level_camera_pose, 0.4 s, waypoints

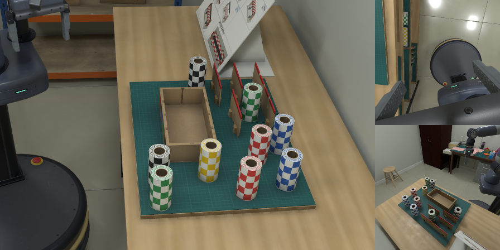R -304 708 1155, 1 100 -1, -86 0 -51, 110. Base. Camera 1861, 4 63 77, 100 -6 0
R424677539501600499414500449110 B500500500

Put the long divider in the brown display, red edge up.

R435671538512599492448500415110
